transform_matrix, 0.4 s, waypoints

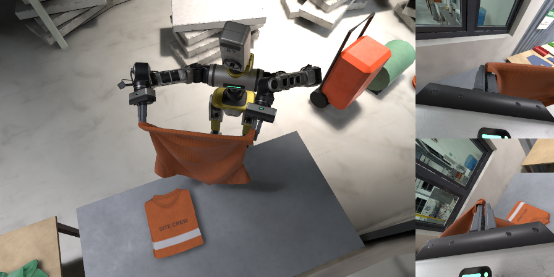R 556 -317 1523, 92 19 -34, -5 -82 -58, 4. L 557 121 1523, 93 -13 -34, -14 -99 0, 3. Base. Camera 1039 66 2430, -44 -11 -89, -18 98 -4
right matrix: 0.391 -0.046 0.919 0.556 -0.545 -0.817 0.191 -0.317 0.742 -0.576 -0.344 1.523; gripper: 0.004
left matrix: 0.335 -0.137 0.932 0.557 -0.044 -0.991 -0.130 0.121 0.941 0.002 -0.338 1.523; gripper: 0.003
base: 0.000 0.000 0.000

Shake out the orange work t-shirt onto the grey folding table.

right matrix: 0.388 -0.051 0.920 0.556 -0.547 -0.816 0.186 -0.318 0.741 -0.576 -0.345 1.523; gripper: 0.000
left matrix: 0.335 -0.135 0.932 0.557 -0.044 -0.991 -0.128 0.122 0.941 0.002 -0.338 1.523; gripper: 0.000
base: 0.014 0.000 0.000
